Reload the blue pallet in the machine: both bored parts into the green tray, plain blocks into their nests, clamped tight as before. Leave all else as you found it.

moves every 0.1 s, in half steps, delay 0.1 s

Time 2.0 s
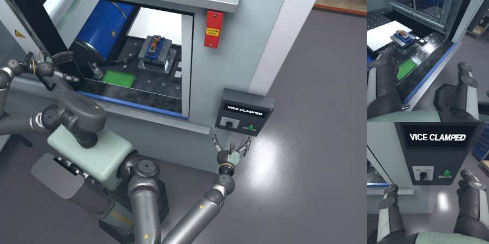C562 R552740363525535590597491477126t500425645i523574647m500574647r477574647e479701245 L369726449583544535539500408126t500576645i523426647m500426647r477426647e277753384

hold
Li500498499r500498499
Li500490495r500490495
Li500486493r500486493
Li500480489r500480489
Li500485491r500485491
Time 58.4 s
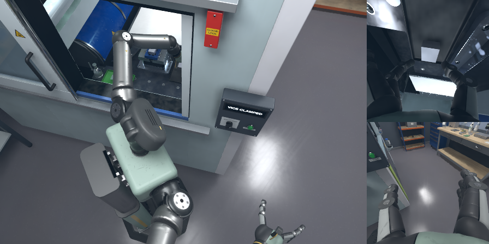C562 R591740285565535568574491433126t500425645i523574647m500574647r477574647e471699216 L496818539518591536403510524056t500538645i523398629m500464646r477397629e428713479

hold
hold
L498498498
hold
hold
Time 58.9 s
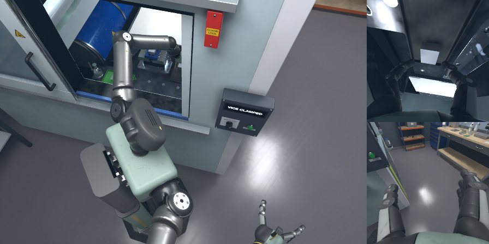C562 R591740285565535568574491434126t500425645i523574647m500574647r477574647e471699216 L496819539518591536403510524056t500538645i523398629m500464646r477397629e428713479

L500506500502500500500t500499500m500501500
L502516500t500495500m500504500
L500522500t500492500m500508500
L498522500t500489500m500511500
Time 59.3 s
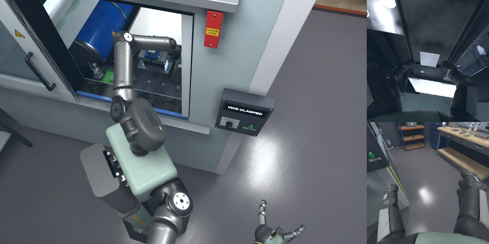C562 R591740285565535568574491433126t500425645i523574647m500574647r477574647e471699216 L496821539518591537403510524053t500536645i523398629m500466646r477397629e429714479

L498518500t500495500m500504500
L500510498t500489497i500502502m500515496r500502501
Lt500475491i500504504m500534485r500504503
L498500498t500463482i500506505m500550470r500506505
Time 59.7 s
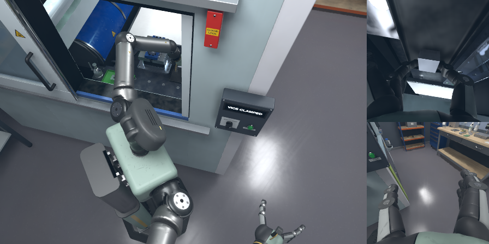C562 R591740285565535568574491434126t500425645i523574647m500574647r477574647e471699216 L496825539518591537403509524036t500529645i523398630m500475646r477399630e430715480

Lt500461481i500506505m500551467r500506505
L498494498i500506505m500550468r500506505
L500474498t500464482i500506505m500549469r500506505
L500448498t500465484i500507505m500548471r500507505
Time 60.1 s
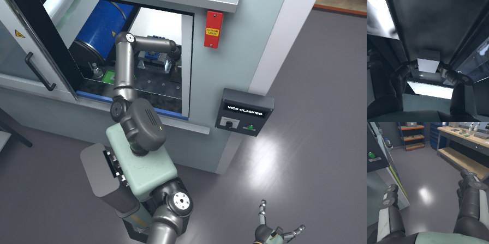C562 R592740285565535568574491434126t500425645i523574647m500574647r477574647e471699216 L496824539518591537403509524033t500526644i523404635m500476645r477405636e430716480

L498420500t500466484m500548472r500507504
L494400504t500467485m500547473r500504503
L490394516i500504502r500505503
L484398532500500500500i500505503m500546473r500506503
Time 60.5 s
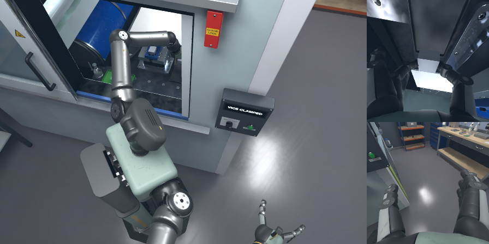C562 R591740285565535568574491434126t500425645i523574647m500574647r477574647e471699216 L496807540519591537404510524033t500526644i523411640m500476645r477411640e425710478

L478408550i500505503m500546474r500502501
L468420562500500500500t500468485i500505503r500502501
L450436564r500503501
L432452560
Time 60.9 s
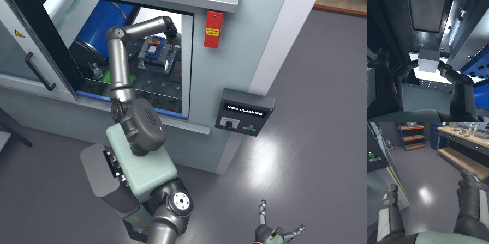C562 R592740285565535568574491434126t500425645i523574647m500574647r477574647e471699216 L488787554519591537404510525033t500526644i523417643m500476645r477416643e422703475

L412470548
L400486535500500498500r500504501
L394498529
L402504525
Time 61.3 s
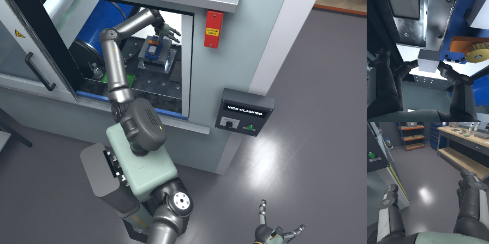C562 R591740285565535568574491434126t500425645i523574647m500574647r477574647e471699216 L470783562520591536404512525033t500526644i523418644m500476645r477421644e415705474

L430514516
L460520508
L482514502
L492504500
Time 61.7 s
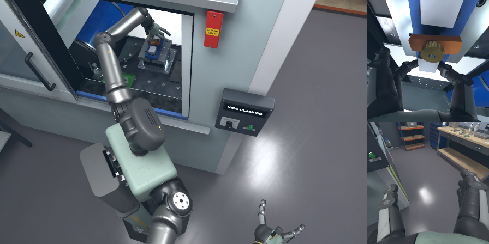C562 R591740285565535568574491434126t500425645i523574647m500574647r477574647e471699216 L457787565520591536404512525033t500526644i523418644m500476645r477423645e407711474

hold
hold
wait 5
L500494496
hold
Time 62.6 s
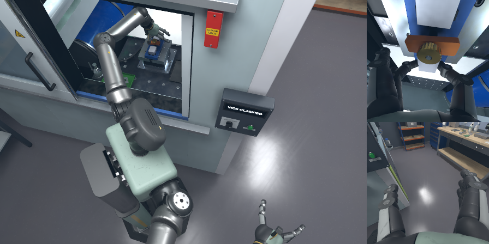C562 R591740285565535568574491434126t500425645i523574647m500574647r477574647e471699216 L456787566520591536404511524033t500526644i523418644m500476645r477423645e407711474

hold
L498496496
hold
hold
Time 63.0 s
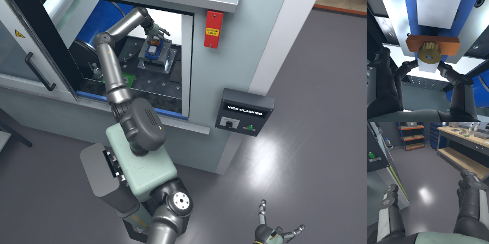C562 R591740285565535568574491434126t500425645i523574647m500574647r477574647e471699216 L456787565520591536404511524033t500526644i523418644m500476645r477423645e407711474

L498500498500500502500
L496504498500500504500
L496504498
L498506496
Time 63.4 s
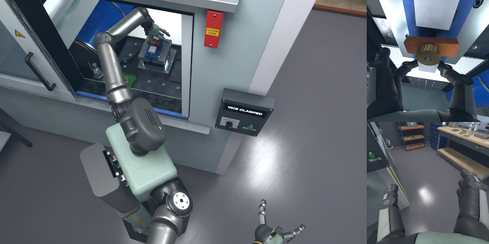C562 R591740285565535568574491434126t500425645i523574647m500574647r477574647e471699216 L456788566518591536404510524033t500526644i523418644m500476645r477423645e407711474

L498508496
L498508496
L498508498
L498508496
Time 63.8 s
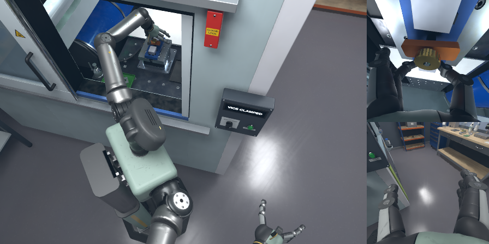C562 R591740285565535568574491434126t500425645i523574647m500574647r477574647e471699216 L456790566518591536404510524033t500526644i523418644m500476645r477423645e407712474

L498504496
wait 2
L498504496
L498508496
L498510498
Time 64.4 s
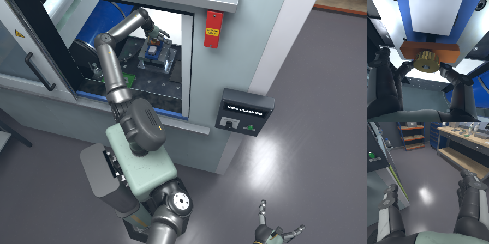C562 R591740285565535568574491434126t500425645i523574647m500574647r477574647e471699216 L456791565518591537403509524033t500526644i523418644m500476645r477423645e407713474

L498512498
L500514496m500547473
hold
L498514498
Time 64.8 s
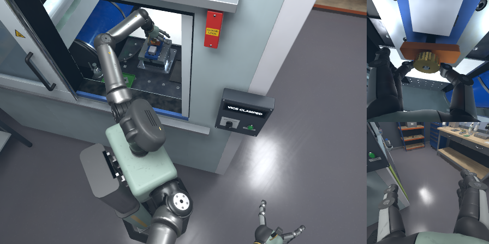C562 R591740285565535568574491434126t500425645i523574647m500574647r477574647e471699216 L456791565518591537403509524033t500526644i523418644m500476645r477423645e407713474

hold
L500500500500500500500
L500500498
hold
hold
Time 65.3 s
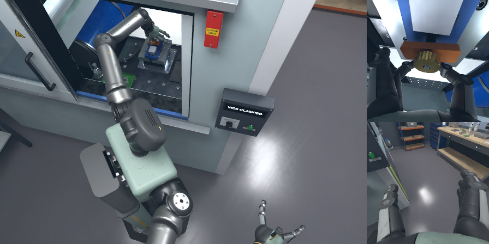C562 R591740285565535568574491434126t500425645i523574647m500574647r477574647e471699216 L456791566518591537403509524033t500526644i523418644m500476645r477423645e407713474

hold
hold
L500498498
hold
Lt500467486m500548472
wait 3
L498498498
hold
hold
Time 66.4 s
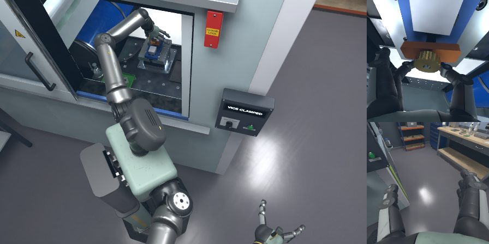C562 R591740285565535568574491434126t500425645i523574647m500574647r477574647e471699216 L456791566518591537403509524033t500526644i523418644m500476645r477423645e407713474

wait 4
L498500498t500481493m500529488
L498502496498502500500t500498500m500503500
Lt500501500m500500501
hold
Lt500501500m500500499
L498498498m500500499
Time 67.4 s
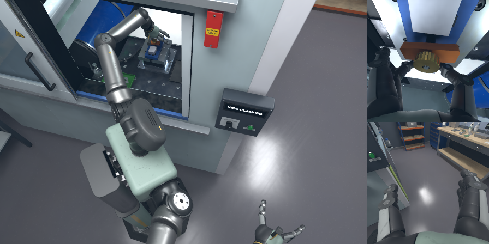C562 R591740285565535568574491434126t500425645i523574647m500574647r477574647e471699216 L456791565518591536404510525037t500528644i523418644m500473647r477423645e407713474

L498490498t500505500i500497499m500496499r500497499
L498478498t500510500i500489493m500491500r500488494
L500466498t500513500i500485490m500487500r500482490
L498460496t500513501m500487501
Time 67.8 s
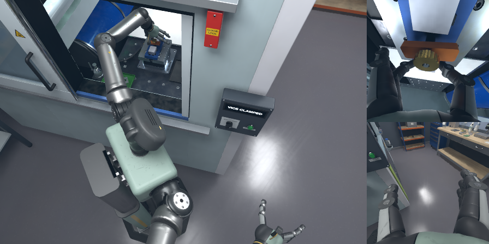C562 R591740285565535568574491434126t500425645i523574647m500574647r477574647e471699216 L456788565519591536404510525048t500534644i523412641m500468646r477417642e407711474

L496464490492498504500t500513501i500492493m500488501r500488492
L494474482482496508500t500512500i500494495m500489500r500491494
L494482474474494514500t500512500i500494495m500489500r500493494
L490490470470492516500
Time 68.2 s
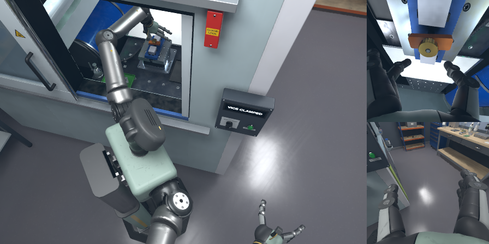C562 R591740285565535568574491433126t500425645i523574647m500574647r477574647e471699216 L455782563514595528403508522076t500547645i523401632m500453647r477401632e417704474

L490492466466492516500r500497498
L492496468468492514500
L496504476476494512500
L494512482484496508500
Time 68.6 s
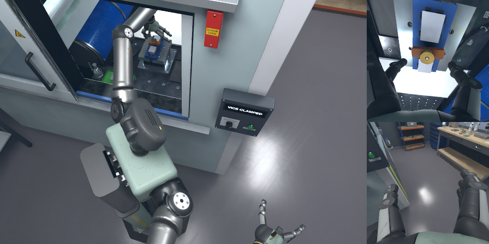C562 R592740285565535568574491433126t500425645i523574647m500574647r477574647e471699216 L453781557503600508401502516089t500554645i523397629m500447647r477397629e433702476

L496516490492498504500
L496516496
L498510496
hold
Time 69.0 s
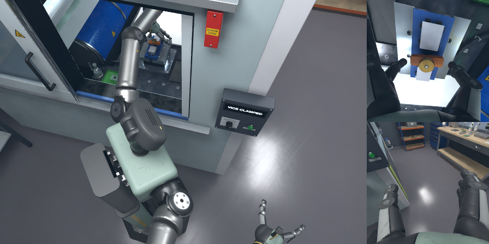C562 R591740285565535568574491433126t500425645i523574647m500574647r477574647e470699216 L453784554499600500401499514089t500554645i523397629m500447647r477397629e440705477

L500498498
hold
hold
L498498498
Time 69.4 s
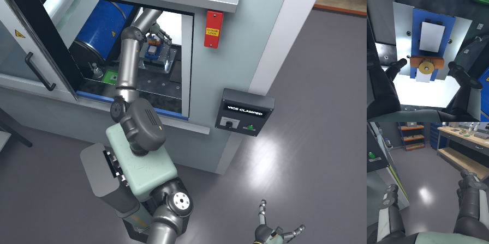C562 R591740285565535568574491434126t500425645i523574647m500574647r477574647e471699216 L453785554499600500401499514089t500554645i523397629m500447647r477397629e440706477

hold
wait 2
L502504496498500500500t500495500m500503500
L504510496t500492500m500507500
L502508496t500489500m500510500
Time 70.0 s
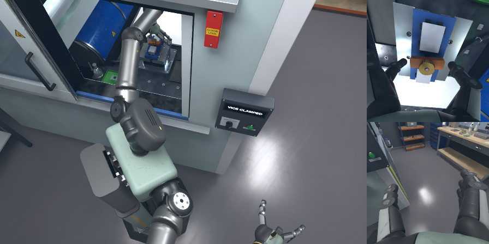C562 R591740285565535568574491433126t500425645i523574647m500574647r477574647e471699216 L453786554499600499401499514086t500553645i523397629m500448647r477397629e441706477

Lt500490500m500512500
Lm500510500
Lt500506500m500501500
Lt500491499i500502501m500524496r500503502
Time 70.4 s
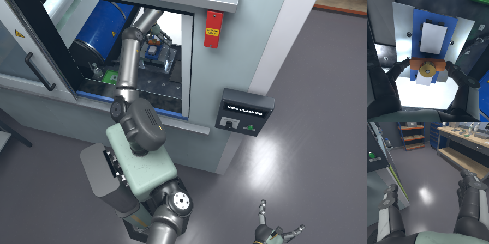C562 R591740285565535568574491434126t500425645i523574647m500574647r477574647e471699216 L454787554499600499401499514071t500545645i523397629m500457647r477397629e440706477

Lt500473495i500504504m500546485r500506505
L498494498t500459489i500506505m500559472r500506505
L496490498500496500500i500506505m500557473r500506505
L498490498500486500500t500456487i500506505m500560470r500506505
